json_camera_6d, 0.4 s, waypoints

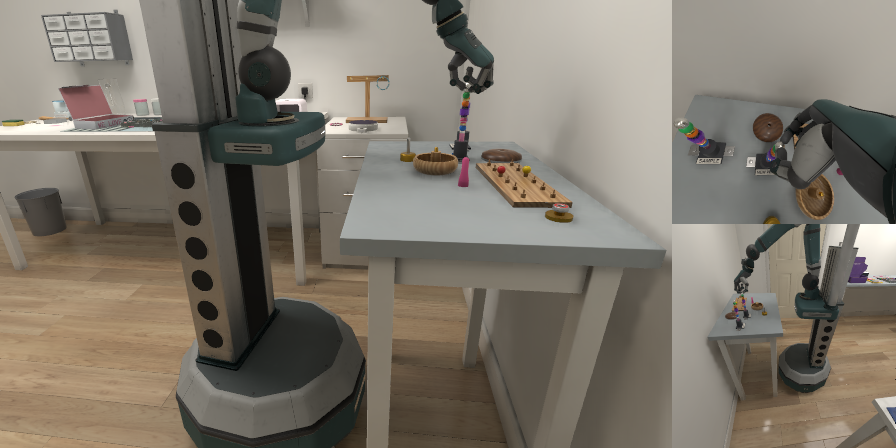R 301 -302 892, 0 70 72, 80 43 -42, 2, tips 17 33 107, 19 57 108, 7 45 63. Base. Camera 1033, -3 -92 -39
{"arm": {"position": [0.301, -0.302, 0.892], "rotation": [0.601, -0.573, 0.557, 0.799, 0.432, -0.417], "gripper": 0.002, "thumb": [0.017, 0.033, 0.107], "index": [0.019, 0.057, 0.108], "middle": [0.007, 0.045, 0.063]}, "base": [0.000, 0.000, 0.000]}

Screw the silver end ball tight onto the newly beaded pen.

{"arm": {"position": [0.301, -0.302, 0.893], "rotation": [0.597, -0.575, 0.559, 0.802, 0.431, -0.413], "gripper": 0.006, "thumb": [0.017, 0.030, 0.107], "index": [0.018, 0.060, 0.108], "middle": [0.007, 0.045, 0.063]}, "base": [0.000, 0.000, 0.000]}
